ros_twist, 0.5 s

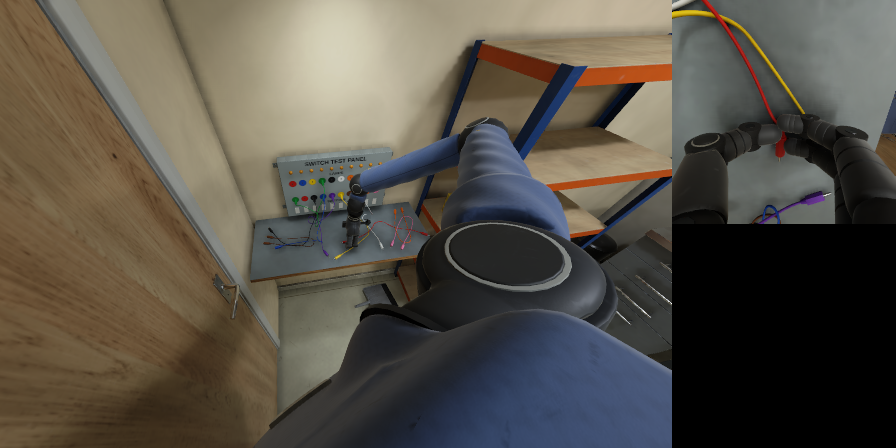R 583 -621 6, 4 6 -100, -77 63 1, 0, tips 0 -14 160, 15 1 160, -15 11 159. Base. Head -44 46. Camera 112 -66 913, 49 -48 -73, -70 -72 0

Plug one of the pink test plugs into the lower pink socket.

twist: {linear: {x: 0.000, y: 0.000, z: 0.000}, angular: {x: 0.00, y: 0.00, z: 0.00}}
gripper: {position: 0.024}
thumb: {thumb_x: 0.000, thumb_y: -0.066, thumb_z: 0.030}
index: {index_x: 0.000, index_y: 0.076, index_z: 0.021}
middle: {middle_x: 0.000, middle_y: 0.062, middle_z: 0.020}
cmd_vel: {linear: {x: 0.000, y: 0.000}, angular: {z: 0.000}}
head: {pan: 0.00, tilt: 0.00}
